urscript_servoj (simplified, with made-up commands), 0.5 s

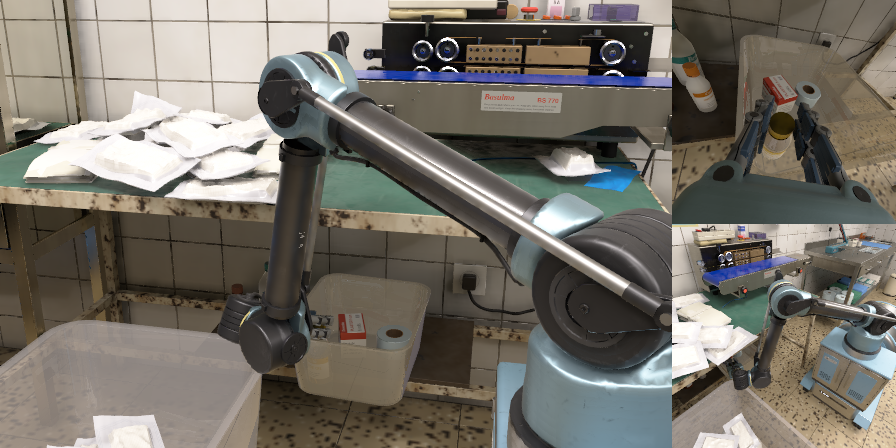R joints 34 73 166 -64 78 -95, 730 -598 145, -33 -84 -42, -93 37 0, 36. Camera 397 677 828, 21 -92 -33, -98 -22 0
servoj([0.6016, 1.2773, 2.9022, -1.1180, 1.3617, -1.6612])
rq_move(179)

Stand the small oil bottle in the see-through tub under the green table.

servoj([0.6018, 1.2945, 2.9058, -1.1252, 1.3620, -1.6629])
rq_move(200)
